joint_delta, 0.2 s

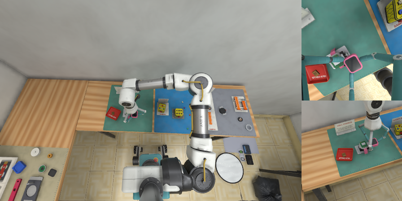R joints 115 10 -104 101 -74 76 61, 407 108 41, 0 0 -100, -90 -44 1, 50, tips 0 -31 173, 27 16 174, -27 15 173. Torso joints 262. Camera 138 -6 911, 40 -1 -92, -3 -100 0

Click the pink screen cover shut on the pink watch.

R486446499414509504469485t500501500i497498500m503498499 T505
